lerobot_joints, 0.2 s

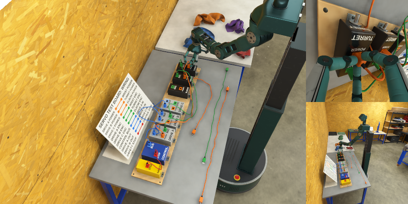R joints 32 33 58 -4 -88 -115, 497 -180 92, 8 57 -82, 9 82 57, 14, tips 0 -7 145, 17 10 150, -17 10 150. Torso joints 805. Base. Camera 5 1258 1556, 31 -54 -78, -90 -44 -5
{"j1.pos": 32.0, "j2.pos": 32.7, "j3.pos": 58.4, "j4.pos": -4.2, "j5.pos": -87.9, "j6.pos": -115.2, "grip.pos": 9, "thumb_x.pos": 0.0, "thumb_y.pos": -7.3, "thumb_z.pos": 144.5, "index_x.pos": 16.6, "index_y.pos": 9.6, "index_z.pos": 150.4, "middle_x.pos": -16.7, "middle_y.pos": 9.6, "middle_z.pos": 150.5, "t1.pos": 805.4, "forward.pos": 0.0, "left.pos": 0.0, "turn_left.pos": 0.0}

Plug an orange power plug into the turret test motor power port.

{"j1.pos": 32.2, "j2.pos": 32.9, "j3.pos": 58.9, "j4.pos": -4.2, "j5.pos": -88.6, "j6.pos": -115.5, "grip.pos": 11, "thumb_x.pos": 0.0, "thumb_y.pos": -8.3, "thumb_z.pos": 144.5, "index_x.pos": 17.0, "index_y.pos": 9.7, "index_z.pos": 150.5, "middle_x.pos": -17.4, "middle_y.pos": 10.2, "middle_z.pos": 150.6, "t1.pos": 805.5, "forward.pos": 0.1, "left.pos": 0.0, "turn_left.pos": 0.0}
